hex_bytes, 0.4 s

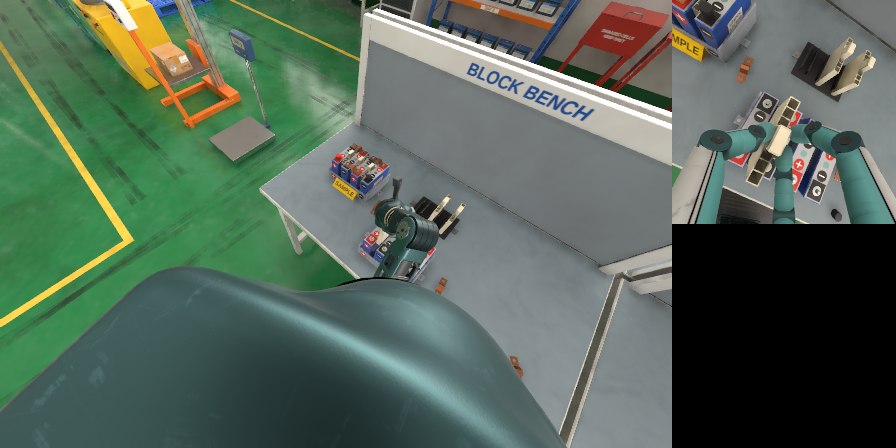R 186 594 352, 33 84 44, 75 5 -66, 16, tips 0 -19 153, 13 8 151, -13 7 150. Base. Camera 822, 0 87 49, 100 0 0

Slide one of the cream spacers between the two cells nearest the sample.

6C9820A038047F47E3FE68007F380280080080A7F380080E800800800
